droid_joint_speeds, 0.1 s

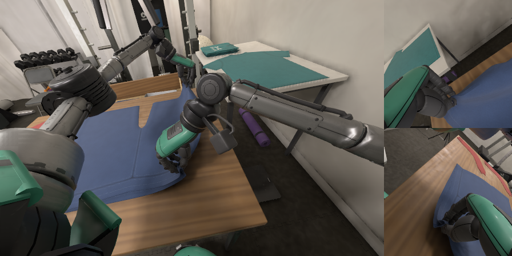R joints 93 -1 -77 93 103 -74 -38, 303 204 898, 0 -1 -100, -64 77 -1, 0, tips 14 41 125, 21 54 125, 4 56 126, -13 49 121, -28 50 109. L joints 107 48 -84 42 117 -78 -58, 666 392 933, -1 -1 -100, -63 77 0, 0, tips 18 -37 124, 22 -52 126, 3 -49 126, -13 -47 122, -27 -49 109. Torso joints 161. Base. Head 31 31. Camera 179 47 1206, 58 45 -68, 51 -85 -12

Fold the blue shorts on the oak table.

[0.08, -0.01, 0.00, -0.02, 0.07, 0.01, 0.01, 1.00, 0.000, 0.000, 0.000, 0.000, 0.000, 0.000, 0.000, 0.000, 0.000, 0.000, 0.000, 0.000, 0.000, 0.000, 0.000, 0.15, 0.11, 0.05, 0.01, -0.05, -0.22, 0.00, 1.00, 0.000, 0.000, 0.000, 0.000, 0.000, 0.000, 0.000, 0.000, 0.000, 0.000, 0.000, 0.000, 0.000, 0.000, 0.000, 0.002, 0.000, 0.000, 0.00, 0.00, 0.00]
